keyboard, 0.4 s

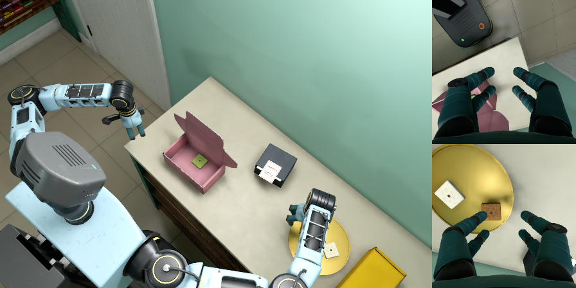R 301 1183 323, 0 100 2, -93 -1 36, 54, tips 18 -35 131, 19 35 131, -19 34 131, -19 -35 131. L -285 1121 642, 1 100 -1, -37 1 93, 29, tips 19 22 131, 19 -23 131, -19 -23 131, -19 23 131. Base. Camera 1270, 0 89 46, 100 -1 0

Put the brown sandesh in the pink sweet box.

R> d15 f7 s5 k1 q1 x1
